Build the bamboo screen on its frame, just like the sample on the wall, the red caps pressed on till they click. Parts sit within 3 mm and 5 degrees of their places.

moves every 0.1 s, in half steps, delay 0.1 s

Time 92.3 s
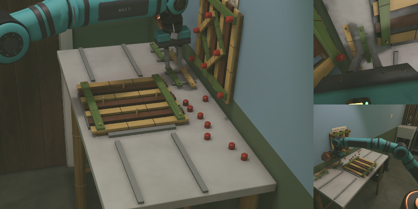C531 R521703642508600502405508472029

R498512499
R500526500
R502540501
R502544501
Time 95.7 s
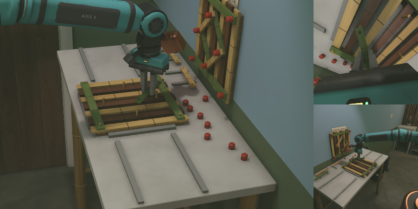C531 R500701590502600500411502546017

R495510493500504500500
R497500498
hold
hold
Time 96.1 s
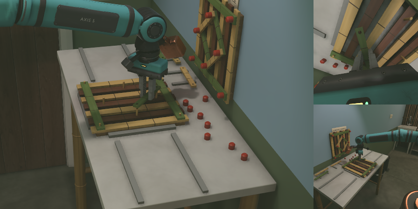C531 R500703588502600499412502548017

hold
R498498499501500507500
R497502498502500513500
R498512499502500513500
R498520499
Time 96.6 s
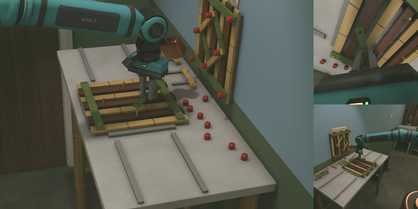C531 R500703588499600500412499548017

R497526501
R497524501
R497520501
R497514501
